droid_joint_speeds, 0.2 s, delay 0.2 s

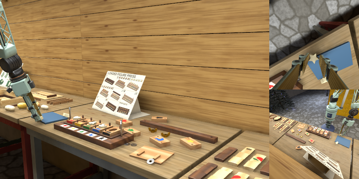R joints -34 42 117 -69 14 -42, 715 375 894, 36 -3 -93, 57 80 19, 41. Torso joints 145. Base. Camera -4 -1063 1306, 73 66 -17, 67 -74 -1

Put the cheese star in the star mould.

[0.19, -0.21, -0.04, 1.08, 0.11, -1.40, 0.78, 0.000, 0.000, 0.000, 0.00]
